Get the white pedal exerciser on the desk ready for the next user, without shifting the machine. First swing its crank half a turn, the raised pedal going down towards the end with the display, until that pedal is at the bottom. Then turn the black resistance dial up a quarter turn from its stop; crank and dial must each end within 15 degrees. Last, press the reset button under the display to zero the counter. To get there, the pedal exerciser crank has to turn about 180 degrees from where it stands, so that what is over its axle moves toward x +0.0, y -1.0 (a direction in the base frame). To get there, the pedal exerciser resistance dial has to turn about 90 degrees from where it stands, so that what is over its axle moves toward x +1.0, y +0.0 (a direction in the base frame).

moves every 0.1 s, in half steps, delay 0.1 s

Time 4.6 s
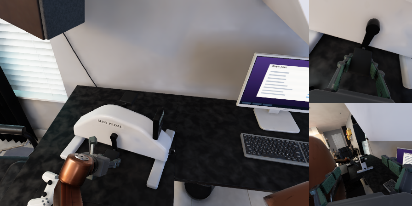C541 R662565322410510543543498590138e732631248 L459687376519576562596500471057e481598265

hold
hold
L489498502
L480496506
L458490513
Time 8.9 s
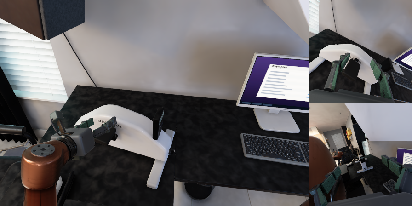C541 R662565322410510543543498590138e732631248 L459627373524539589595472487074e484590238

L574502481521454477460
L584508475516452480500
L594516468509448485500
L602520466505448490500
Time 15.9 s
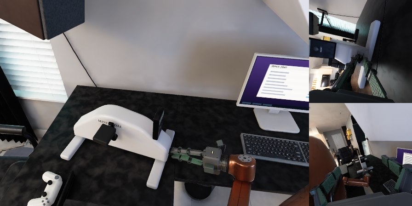C541 R663565322410510543543498590138e732631248 L529680382411526537523597487024e551644281

L511496498
L522492493
L532478487505498497500
L535462484512494492476
L527430487523488488500
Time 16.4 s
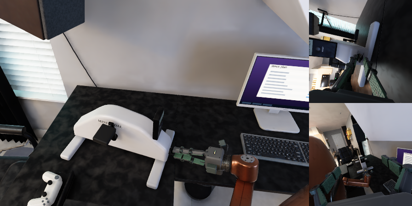C541 R662565323410510543543498590138e732631248 L532679381411526538523596488024e552644281

L516404495530482483500
L497382502537478481500
L481374507539476480500
L463374512541476478500
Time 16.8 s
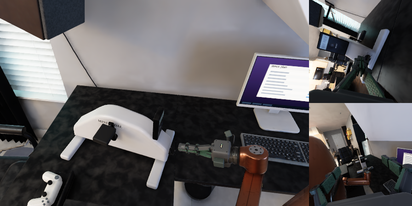C541 R662565322410510543543498590138e732631248 L535665380411529534532595505000e554645280

L447382517539476480500
L435400521537478481500
L430420524534480483500
L438448521527484487500
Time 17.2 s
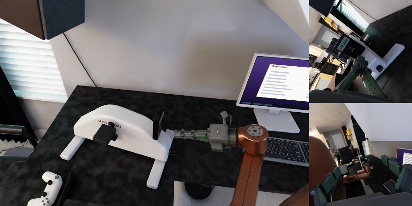C541 R663565322410510543543498590138e732631248 L527648383410533530541587527000e554644284

L449470516520488490500
L460486512
L466494510
L472498508
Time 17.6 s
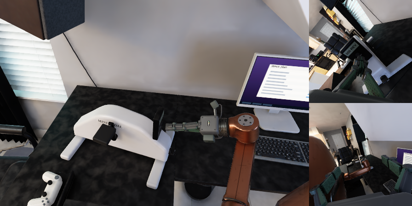C541 R662565322410510543543498590138e732631248 L519643385410535527543581539000e553644288

L477498508
L483500506
L486500504
hold
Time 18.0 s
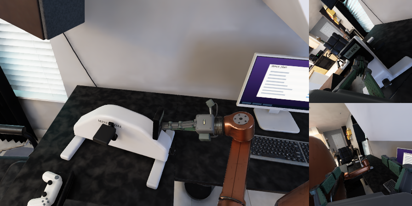C541 R663565322410510543543498590138e732631248 L516643386410535527543581539000e551644288

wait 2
L500500500
L512500497501500502540
L536498489501500502540
L564494480500500500540
